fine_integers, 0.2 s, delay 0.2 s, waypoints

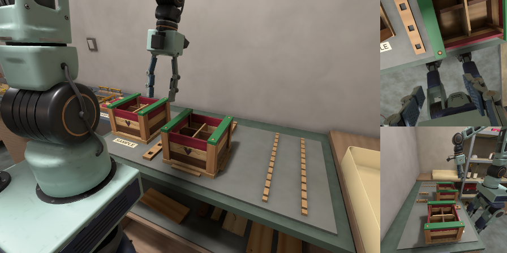R 348 2 295, -26 3 -97, 0 -100 -3, 70. Base. Camera -140 -348 496, 78 40 -48, 45 -90 -1
34833,156,29523,-30876,13,4075,6953,0,0,0

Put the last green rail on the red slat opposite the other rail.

34721,154,29286,-30862,29,4238,6957,-12,-15,0
